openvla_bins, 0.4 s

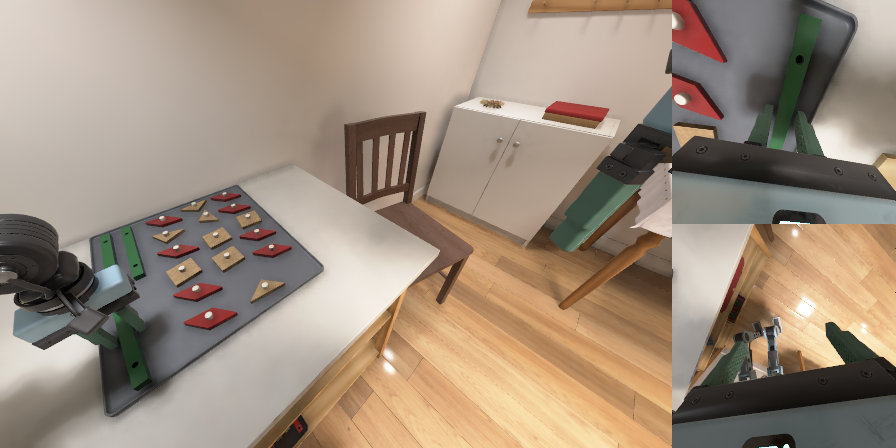R 279 11 209, 0 75 66, 100 1 -1, 110. L -370 189 392, 0 75 66, -70 47 -53, 31. Base. Head 0 41. Camera 422, 0 -75 -66

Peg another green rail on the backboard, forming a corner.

128 128 128 128 128 128 255 128 129 128 128 128 128 0 128 128 128 128 128
